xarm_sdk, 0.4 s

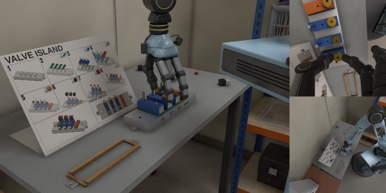R 382 308 125, 1 -1 -100, -98 -22 0, 19, tips 0 -22 176, 30 96 176, 0 20 178, -30 94 176. Base. Camera -406 702 460, 84 -37 -39, -40 -91 -1
arm.set_servo_cartesian([382.0, 308.0, 125.5, -179.8, -0.4, -77.3])
arm.set_gripper_position(106)
arm.move_thumb(0.0, -21.9, 175.5)
arm.move_index(30.3, 95.6, 176.3)
arm.move_middle(0.0, 20.4, 177.6)
arm.move_ring(-30.3, 94.1, 175.9)
base.move(0.0, 0.0, 0.0)

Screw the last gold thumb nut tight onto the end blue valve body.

arm.set_servo_cartesian([371.2, 319.7, 102.7, -180.3, -0.1, -76.0])
arm.set_gripper_position(22)
arm.move_thumb(0.0, -14.7, 173.3)
arm.move_index(30.3, 95.5, 176.4)
arm.move_middle(0.0, 8.7, 173.5)
arm.move_ring(-30.3, 94.2, 175.8)
base.move(0.2, 0.0, 0.0)
